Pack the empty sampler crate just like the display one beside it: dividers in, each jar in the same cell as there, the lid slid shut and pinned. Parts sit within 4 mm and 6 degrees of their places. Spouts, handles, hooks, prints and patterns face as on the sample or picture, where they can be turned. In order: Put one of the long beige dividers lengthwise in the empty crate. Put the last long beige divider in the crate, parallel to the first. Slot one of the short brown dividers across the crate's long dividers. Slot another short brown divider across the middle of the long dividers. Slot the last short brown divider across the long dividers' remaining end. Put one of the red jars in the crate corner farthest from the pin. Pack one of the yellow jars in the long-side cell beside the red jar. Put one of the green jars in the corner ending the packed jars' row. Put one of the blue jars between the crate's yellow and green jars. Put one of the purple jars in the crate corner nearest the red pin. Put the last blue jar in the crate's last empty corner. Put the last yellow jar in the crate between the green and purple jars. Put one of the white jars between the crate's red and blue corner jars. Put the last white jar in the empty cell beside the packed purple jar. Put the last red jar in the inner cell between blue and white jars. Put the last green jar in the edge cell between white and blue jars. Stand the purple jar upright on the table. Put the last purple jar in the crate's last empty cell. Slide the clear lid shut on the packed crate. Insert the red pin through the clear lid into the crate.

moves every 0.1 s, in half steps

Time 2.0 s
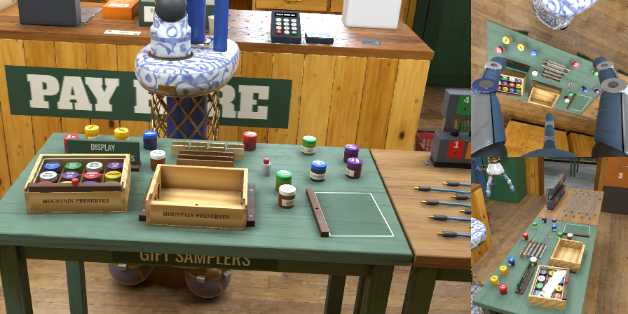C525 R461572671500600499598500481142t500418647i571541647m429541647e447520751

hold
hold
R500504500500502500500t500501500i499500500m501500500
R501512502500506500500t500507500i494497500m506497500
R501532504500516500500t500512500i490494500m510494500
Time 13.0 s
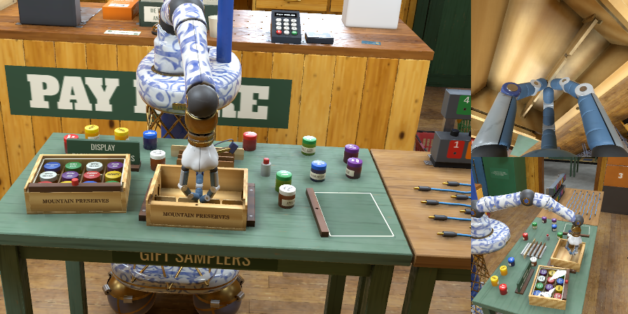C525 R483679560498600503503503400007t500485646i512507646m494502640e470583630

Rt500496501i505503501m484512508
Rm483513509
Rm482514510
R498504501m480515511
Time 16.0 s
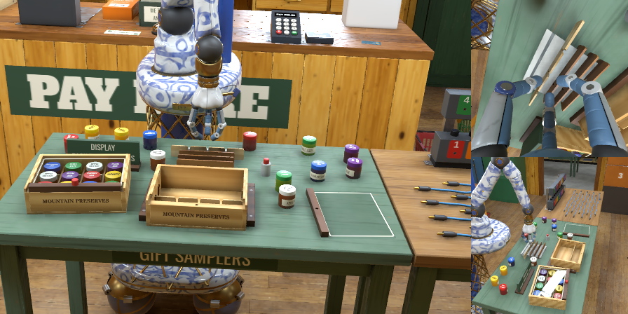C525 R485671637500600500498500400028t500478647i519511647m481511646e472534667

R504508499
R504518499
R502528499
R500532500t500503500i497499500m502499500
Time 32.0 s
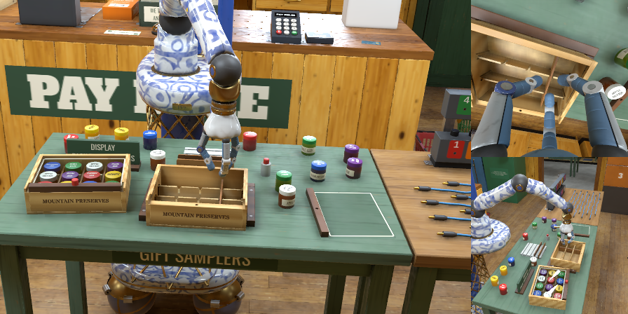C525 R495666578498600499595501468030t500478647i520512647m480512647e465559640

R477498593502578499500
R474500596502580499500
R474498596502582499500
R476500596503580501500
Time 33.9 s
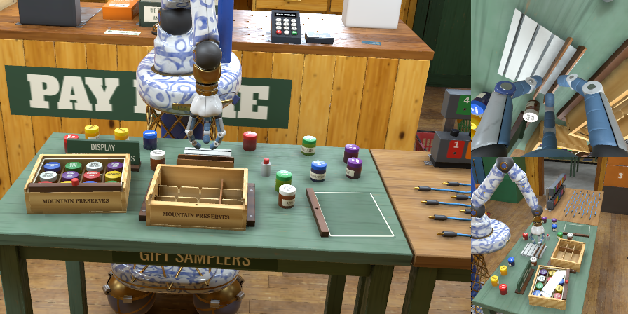C525 R484671622500600501498501400029t500478647i520511646m480512647e471538660

R504518501
R502526499498500501500
R500532500t500503500i498499500m503498499
R500532500t500505500i496498500m505497499
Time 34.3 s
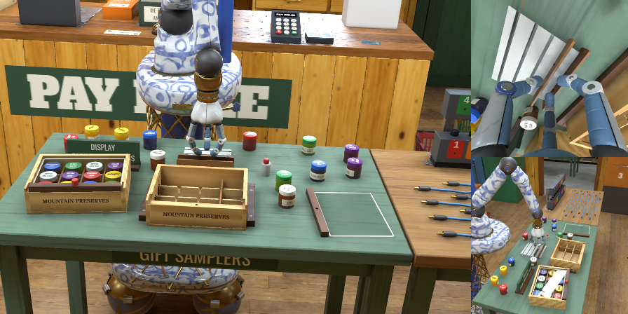C525 R485677622500600500498500400026t500480647i519511646m482511647e473541657

R500530500t500505500i496498500m505497500
R500520500t500505500i496498500m504497500
R500510500t500505500i496498500m504498500
R500504500t500505500i496498500m505497500
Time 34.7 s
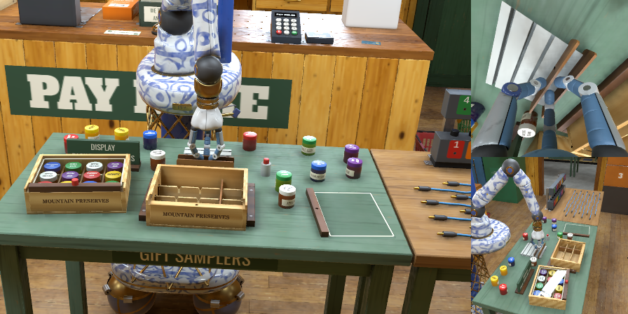C525 R485681622500600500498500400014t500486647i514508647m487508647e474544654

Rt500505500i496497500
Rt500505500i496497500m505497500
Rt500501500i496497500m501499500
Ri495497500
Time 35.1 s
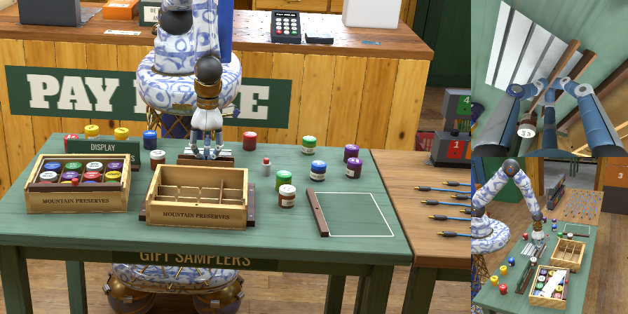C525 R485681622500600500498500400008t500489647i511507647m490506647e474544654

Rt500499499i495497499
Rt500502499i499499499m502499499
R500492500t500513494i488492492m514491492
R500482500t500523487i477486482m525485481
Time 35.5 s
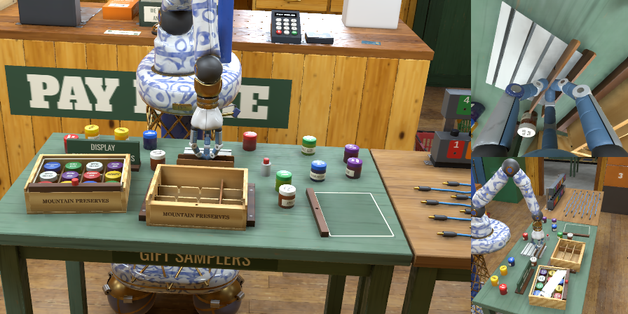C525 R485680622500600500498500400003t500489647i507505646m493505646e474544654

R499458498500496500500t500528481i471481473m530481473
R499436492500492500500m527482475
R500426475500480500500t500526482m528482474
R499430456500464500500i472482474
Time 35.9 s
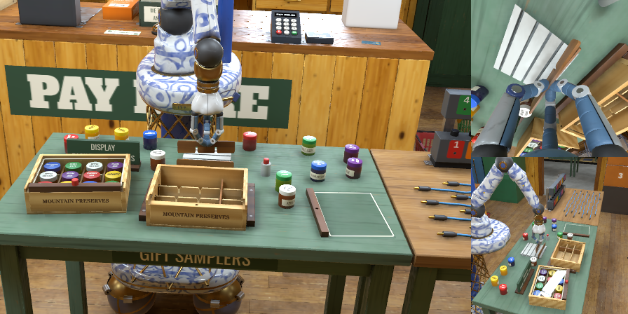C525 R485667618500600499509499400000t500491646i505505645m495505645e470538661

R498450435502446499500
R497474419502434499500
R498490408500426500500
R499498404500420500500
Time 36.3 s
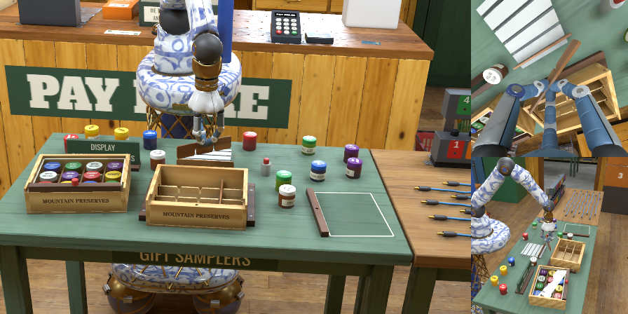C525 R484661603500600500548500413000t500491646i505505645m495505645e464540656

R498500402499418498500
R498502402499420498500
R499502404497420499500
R500500408497422499500
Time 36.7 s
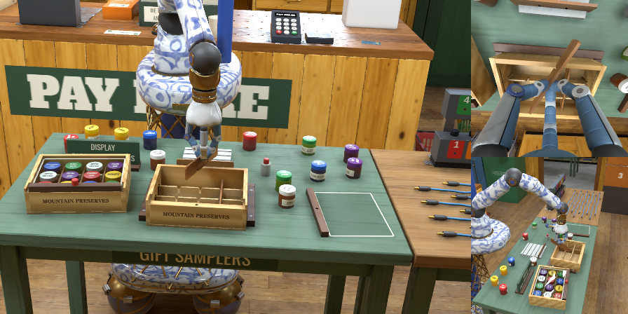C525 R484661580500600501592501461000t500491646i505505645m495505645e459552644

R497500419497432499500
R498500435497446499500
R501500456497464499500
R500500475498478501500
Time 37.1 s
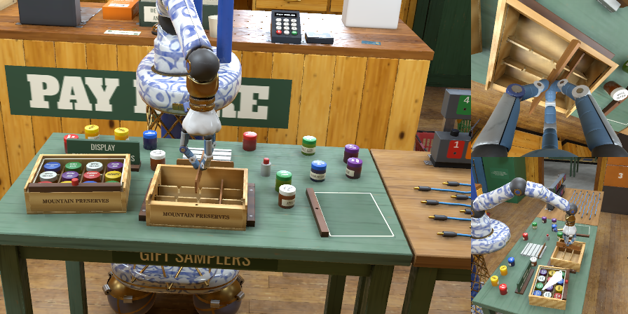C525 R483661568500600501600500495000t500491646i505505645m495505645e457563637

R501500489
hold
hold
hold
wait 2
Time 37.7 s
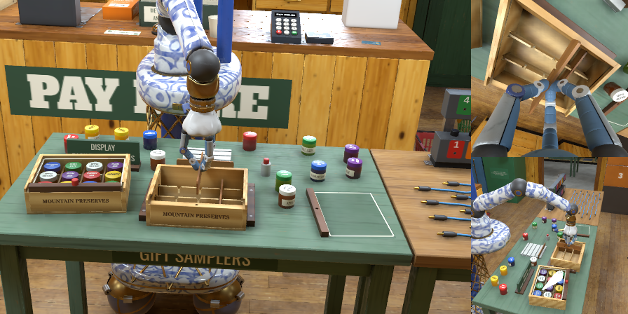C525 R483661567499600500600501497000t500491646i505505645m495505645e457564636

R501502502498500501500
R501504502
R501508502496500501500
R501518502
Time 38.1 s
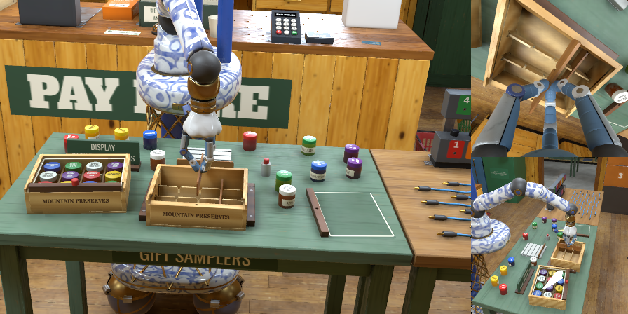C525 R483663568499600498600501497000t500491646i505505645m495505645e458564636

R501526502
R500536500
R500544500
R500548500
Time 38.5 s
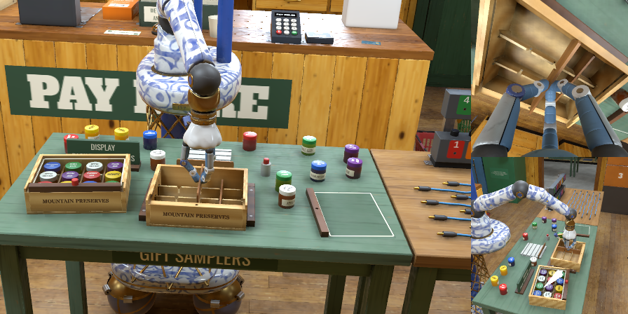C525 R484671568499600498600501497000t500491646i505505645m495505645e458567635

R500546500
R500540500
R500534500t500520488i478486482m522486482
R500522500t500507497i492495495m508495495
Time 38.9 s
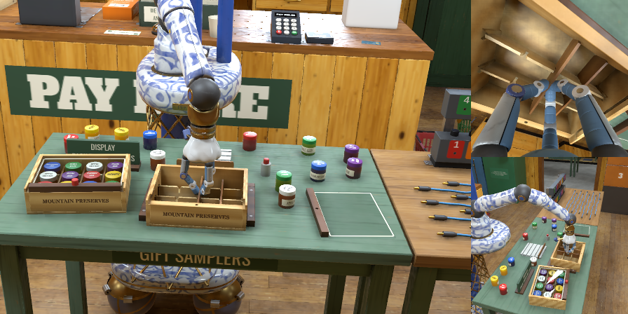C525 R484679568499600498600501497000t500491646i505505645m495505645e459572632

R500512500t500499500i501500500m499500500
Rt500499500
Rt500499499i501501499m499501499
Rt500499499i501501499m499501499
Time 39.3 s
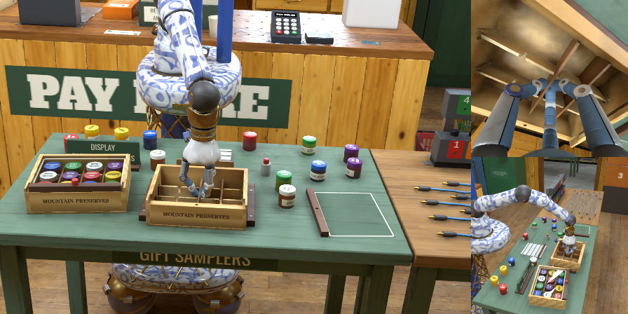C525 R484680568499600498600501497004t500488647i507506646m493506645e459573632

Rt500495499i505502500m495502500
Rt500492500i507503501m493503501
Rt500494500i507502501m493502501
Ri506502501m495502501
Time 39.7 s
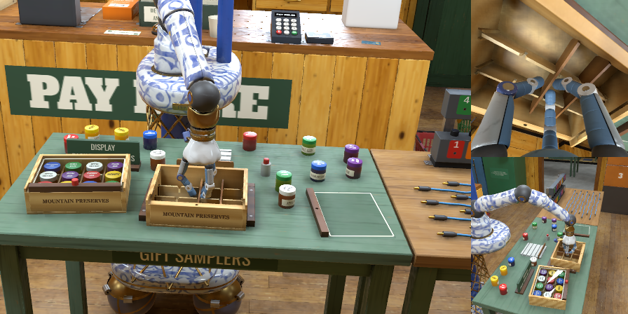C525 R484680568499600498600501497015t500481646i511508645m488509645e459573632

R500500500501500502500i507502502m495501502
R500496500t500500501i507502503m494501502
R500490500i508502503m494501502
R501474502t500497500i511503502m491503501
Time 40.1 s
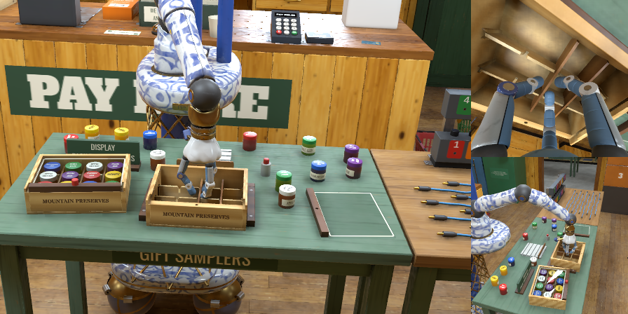C525 R484679568498600498600502497023t500481647i517510647m483509647e459573632

R499450504500504500500i509503501m492503501
R500438515500514500500t500498500i504502500m498501500
R500444527500526500500i498500499m501500500
R499462544500542500500i496499499
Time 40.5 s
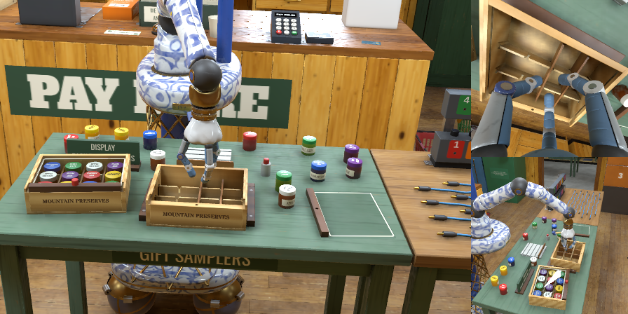C525 R484667572498600498599502484031t500478647i522512647m479511647e459564637

R499480561500560500500m502500500
R500492573500572500500
R500498580501578497500
R499500584501580497500
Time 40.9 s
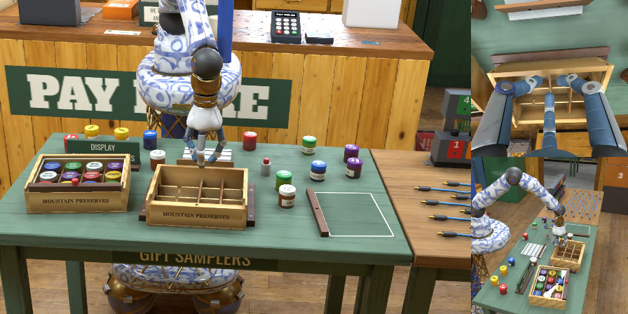C525 R484666587499600498577500436028t500478647i519511647m481511647e462552645

R499500584502580499500
R499500582502580499500
R498504580502580499500
R499510576502574499500
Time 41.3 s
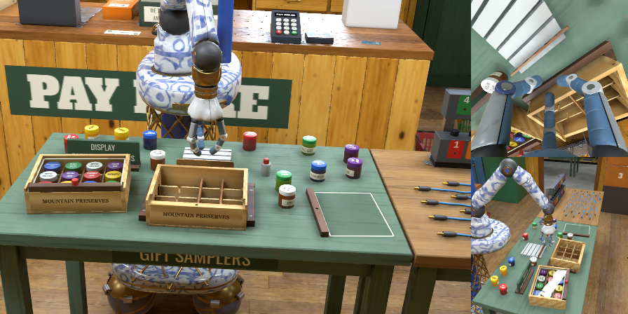C525 R484667605499600499529499404028t500478647i519511647m481511647e467543654

R500518565502562499500
R501520548502546499500
R499516530502530499500
R500510515502516499500
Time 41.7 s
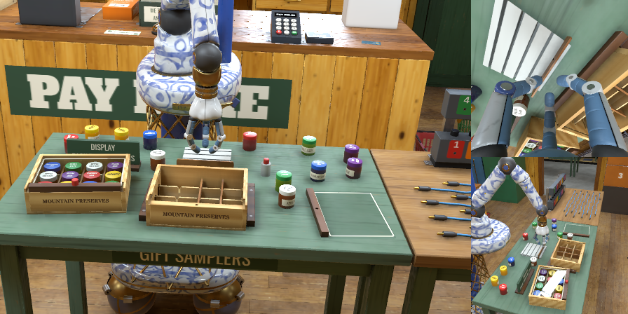C525 R484670614500600500499500400028t500478647i519511647m481511647e471540658

hold
hold
R500500500
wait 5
R502502499
R503510501
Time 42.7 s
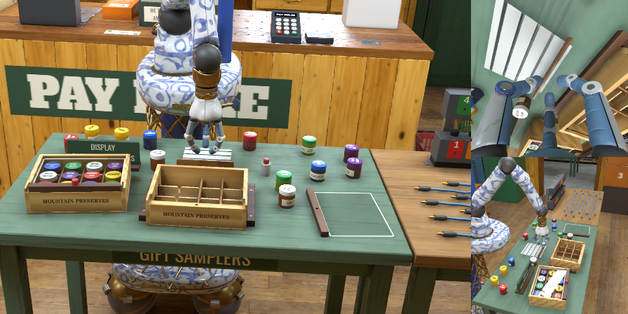C525 R484671614500600500498500400028t500478647i519511647m481511647e471541657

R503518501
R503528501
R500532500t500503500i498499500m503498500
R500532500t500505500i496498500m505497500
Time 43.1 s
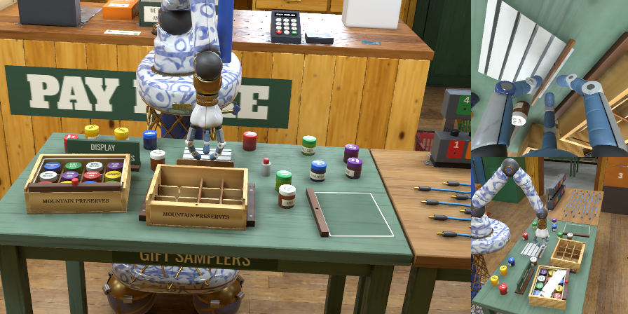C525 R485676614500600501498501400028t500478647i519511647m481511647e472544654

R500528500t500505500i496498500
R500520500497500499500t500505500i496498500m505497500
R500512500t500505500i496498500m505497500
Rt500505500i496497500m505497500
